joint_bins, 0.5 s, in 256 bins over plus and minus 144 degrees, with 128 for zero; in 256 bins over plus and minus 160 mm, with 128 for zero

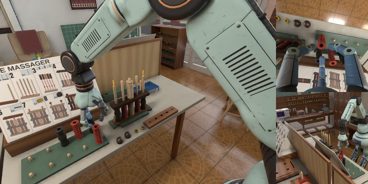R joints -24 30 88 -4 55 -43, 488 220 966, -1 0 -100, 35 94 -1, 40, tips 0 -28 146, 25 14 146, -24 14 146. Torso joints 268. Base. Camera 31 322 1360, 69 -50 -53, -59 -80 -2

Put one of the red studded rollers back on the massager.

128 131 129 128 124 128 73 128 128 128 128 128 128 128 128 128 128 128 128 128
